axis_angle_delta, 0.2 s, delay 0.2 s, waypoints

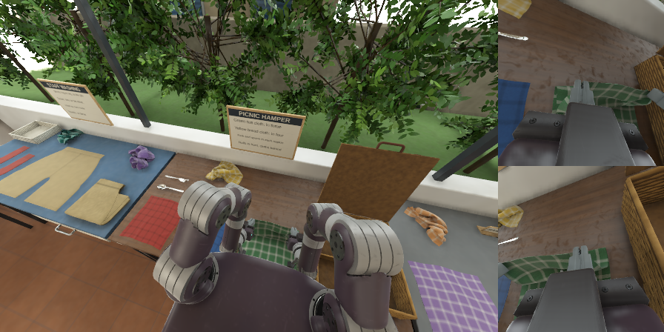R 383 -117 105, 81 17 -56, 9 -98 -17, 3. L 375 100 103, 80 -24 -56, -13 -97 23, 3. Base. Head 15 48. Camera 18 21 953, 64 17 -74, 26 -97 0

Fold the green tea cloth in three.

right position: 3.6 0.1 5.3; rotation: 0.70 0.56 0.44 0.6; gripper: 0.6
left position: 3.5 -0.1 5.3; rotation: -0.75 0.65 0.11 0.8; gripper: 0.6
base: 0.0 0.0 0.0
